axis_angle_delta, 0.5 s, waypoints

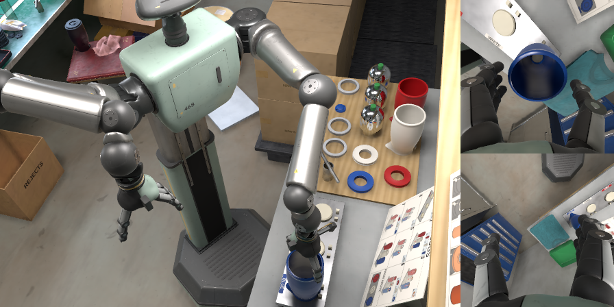R 383 -352 1367, -1 0 -100, 0 100 0, 126, tips 0 -75 145, 23 74 147, 0 74 147, -23 74 147. L 586 -25 1013, 0 0 -100, 96 -29 0, 117, tips 0 68 145, 23 -62 147, 0 -67 146, -23 -63 147. Base. Camera 1048 -481 2300, -56 32 -76, 62 78 -12

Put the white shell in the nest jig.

right position: 0.0 0.1 0.0; rotation: -0.97 0.22 0.06 0.1
left position: -5.7 17.5 4.1; rotation: -0.03 0.08 1.00 4.9; gripper: 12.6; thumb: 0.0 0.6 0.0; index: 0.0 -0.9 0.0; middle: 0.0 -0.5 0.0; ring: 0.0 -0.8 0.0
base: 0.0 0.0 0.0
